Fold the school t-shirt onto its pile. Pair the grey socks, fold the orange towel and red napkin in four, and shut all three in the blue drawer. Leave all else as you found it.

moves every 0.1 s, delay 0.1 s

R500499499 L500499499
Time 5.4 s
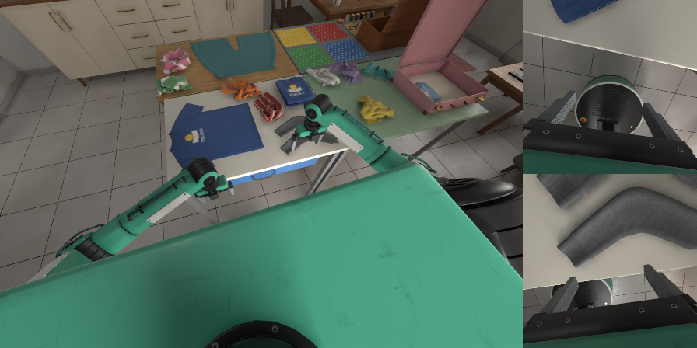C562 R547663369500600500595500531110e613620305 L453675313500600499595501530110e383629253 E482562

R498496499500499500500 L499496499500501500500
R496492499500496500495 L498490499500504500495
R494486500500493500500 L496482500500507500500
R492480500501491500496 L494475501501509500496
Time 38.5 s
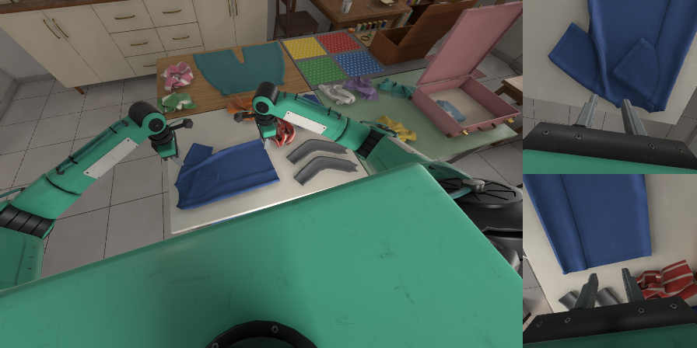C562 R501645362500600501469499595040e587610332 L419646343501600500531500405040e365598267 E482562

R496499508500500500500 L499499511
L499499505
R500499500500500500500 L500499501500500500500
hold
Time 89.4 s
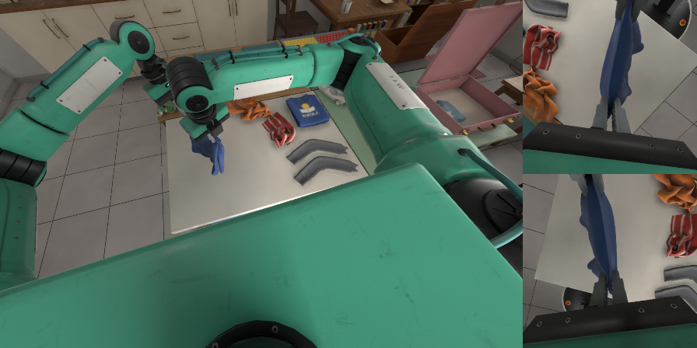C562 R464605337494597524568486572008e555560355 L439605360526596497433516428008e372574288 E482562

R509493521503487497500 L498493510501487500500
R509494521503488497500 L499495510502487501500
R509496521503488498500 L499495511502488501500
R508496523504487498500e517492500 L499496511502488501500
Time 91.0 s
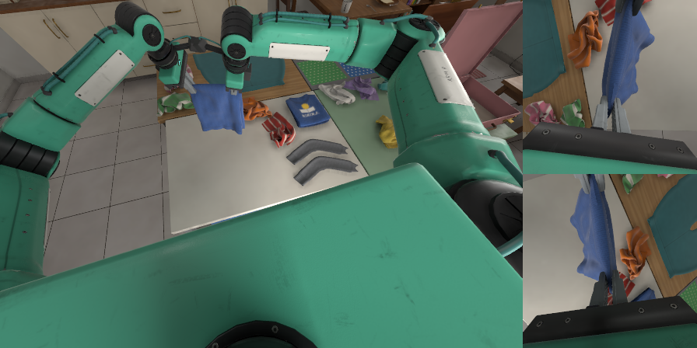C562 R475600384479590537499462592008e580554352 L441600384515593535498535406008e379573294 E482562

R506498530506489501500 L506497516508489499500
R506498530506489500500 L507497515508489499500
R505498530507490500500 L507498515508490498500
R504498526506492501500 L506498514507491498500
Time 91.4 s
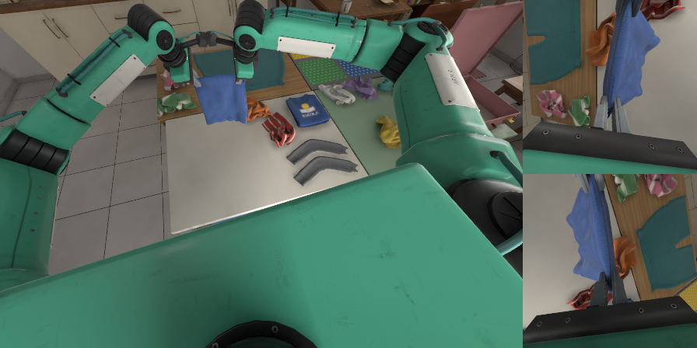C562 R477599396473587540486455588008e583555351 L443599391510588545512544411008e381574296 E482562

R503498521505493501500 L505498511506493499500
R502498515504494501500 L504498507505495499500
R502498510503496500500 L503498505504496499500
R501498505
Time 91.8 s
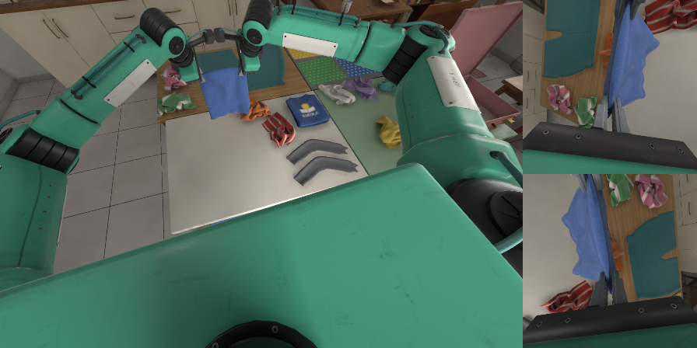C563 R479599406466584543477448582008e585557350 L446599397506583555523552418008e384575298 E482562

hold
hold
hold
hold
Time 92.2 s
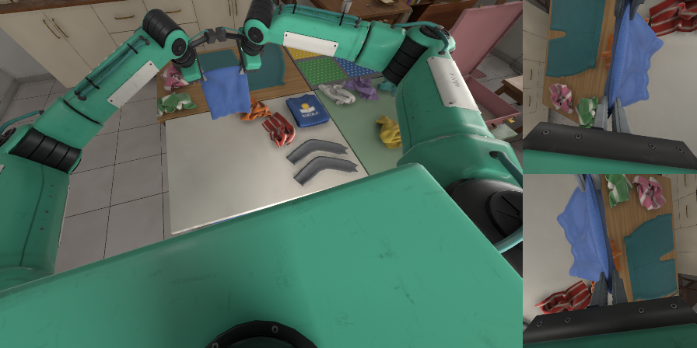C563 R479599407466583544476448582008e585557350 L446599398506583556524553419008e385576298 E482562

hold
R500499498
L499499498
R500499498
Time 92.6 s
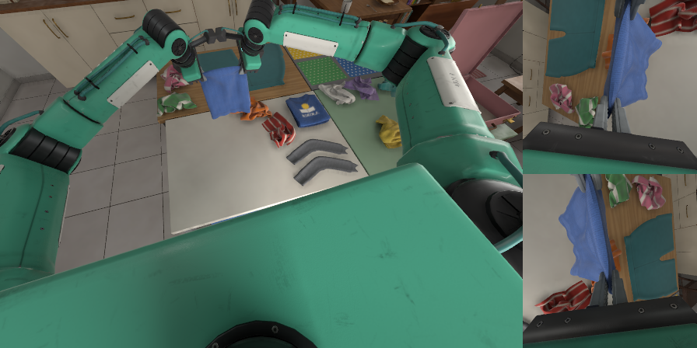C563 R479599407466583544476448582008e585557350 L446599397506583556524553418008e385576298 E482562

hold
hold
hold
hold
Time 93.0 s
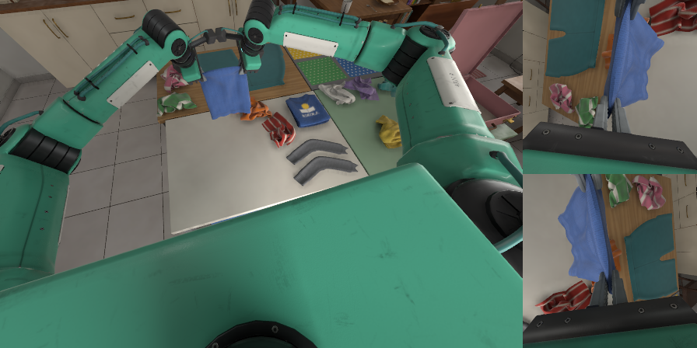C562 R479599407466583544476448582008e585557350 L446599397506583556524553418008e385576298 E482562

hold
hold
hold
hold
hold
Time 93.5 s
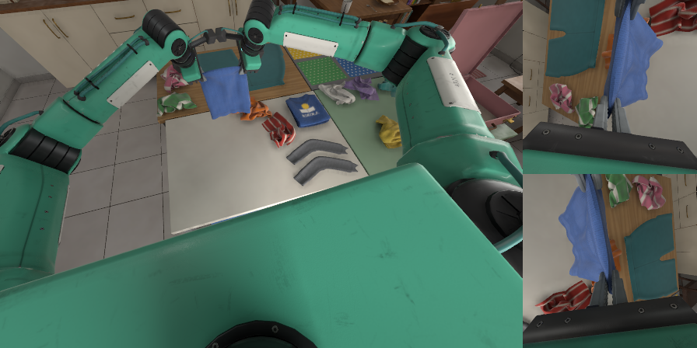C563 R479599407466583544476448582008e585557350 L446599397506583556524553418008e385576298 E482562

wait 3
B500498500
B500491500
B500481500
B500472501
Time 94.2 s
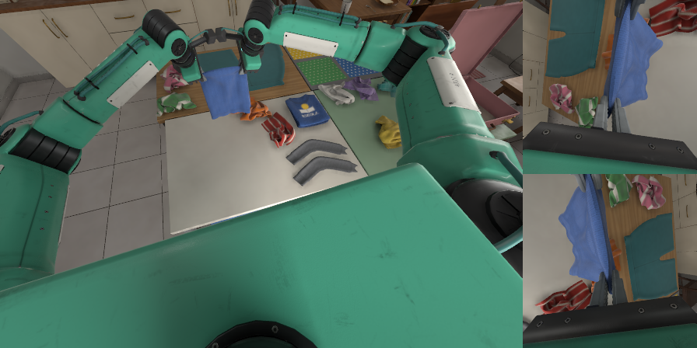C562 R479599407467584544476448582008e588557351 L446599398506583556524553419008e387576298 E482562

B500463501
B500455500
B500448500
B500443501
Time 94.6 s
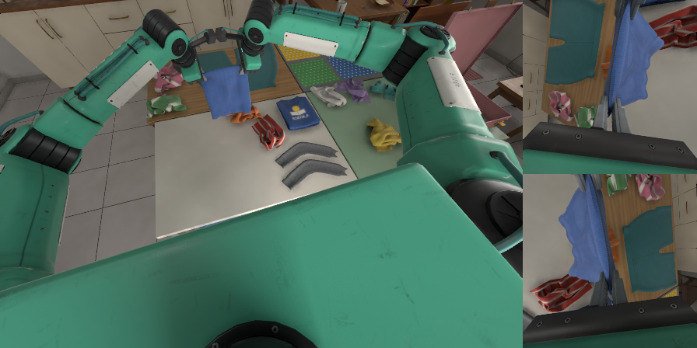C562 R479599407467583544476448582008e586557351 L446599398506583556524553419008e385576298 E482562

B500438501
B500435500
B500433500
B500432501
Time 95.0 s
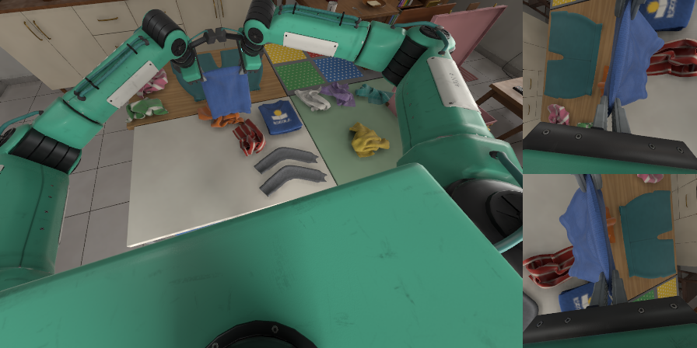C562 R479599407466583544476448582008e589557352 L446599397506583556524553419008e388576299 E482562

B500434501
B500437500
B500441500
B500446501
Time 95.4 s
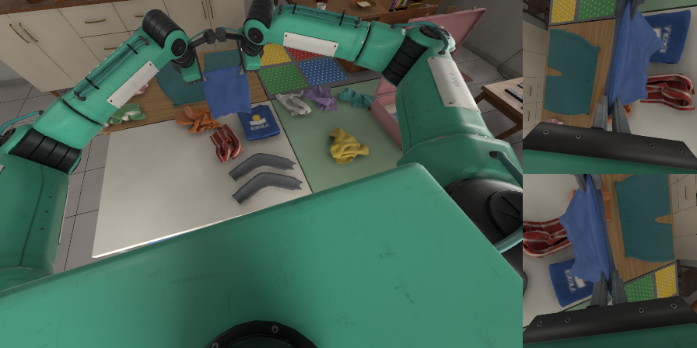C563 R479599407466583544476448582008e588557351 L446599397506583555524553418008e387576298 E482562

B500453501
B500461500
B500469500
B500479500
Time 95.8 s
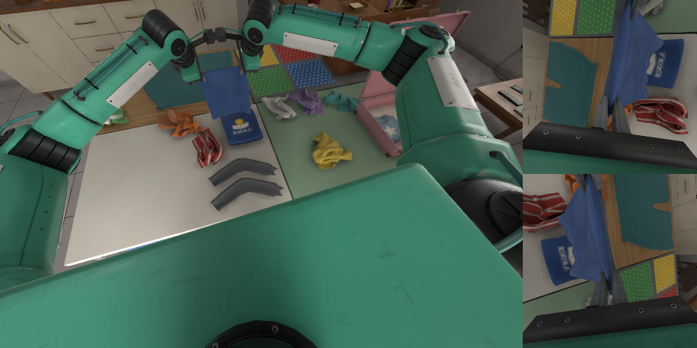C563 R478599407466583544476448582008e585557351 L445599397506583555524553418008e385576297 E482562

R498498498 B500488500
Re500498500
hold
hold
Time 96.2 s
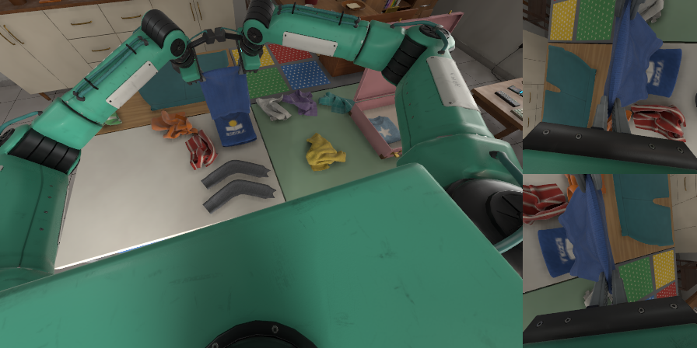C563 R478599407466583544476447582008e584556350 L445599397506583556524553418008e384576297 E482562

hold
hold
R500499499
hold
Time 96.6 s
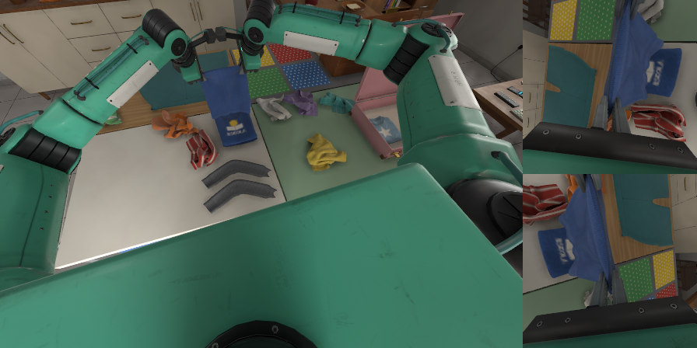C563 R479599407466583544476447582008e585556350 L446599397506583556524553418008e384575298 E482562

R499498498
hold
hold
hold
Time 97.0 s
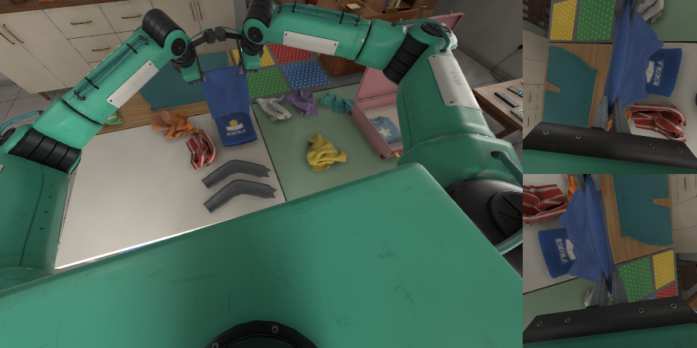C562 R479599407466583544476448582008e585556351 L446599397506583556524553419008e385575298 E482562

hold
hold
hold
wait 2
R499499502 L499499502
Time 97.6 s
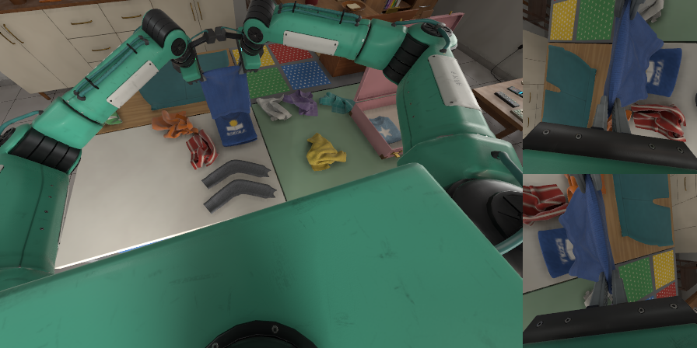C562 R479599407466583544476448582008e585556351 L446599397506583556524553418008e385575298 E482562

R499500505501500500500 L498500505501500500500
R499501509 L498500509
R498501512502500501500 L498501512502500500500
R497502516 L497502516502500501500
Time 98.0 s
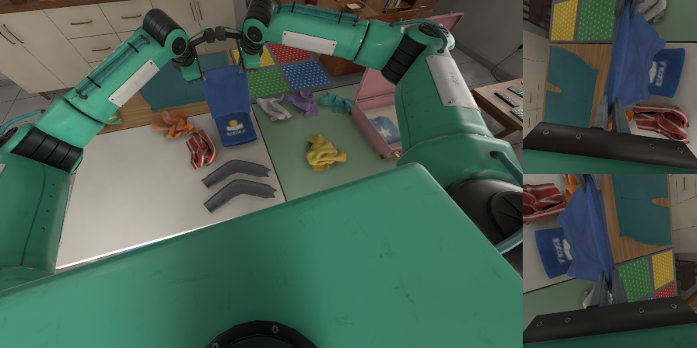C562 R478599411466583544476447581008e584556351 L445599401506583556523554419008e386575299 E482562

R497504518502500501500 L496504518502500501500
R497505519503500501500 L496505520502499501500
R497506519 L496506519503499500500
R496506519502500501500 L497507518503500500500
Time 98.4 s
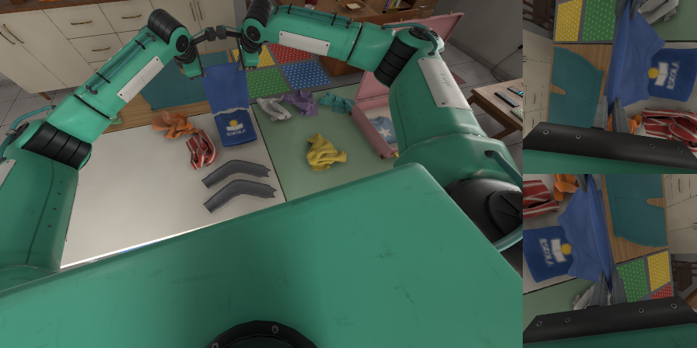C563 R477601418465581546477444580008e581558352 L444601409505581558523555420008e390575301 E482562

R496507518503500501500 L495508518502500501500
R496508517 L495508518502500501500
R496509517502501500500 L495508517
R496509517502501500500e484505502 L495510516503500500500
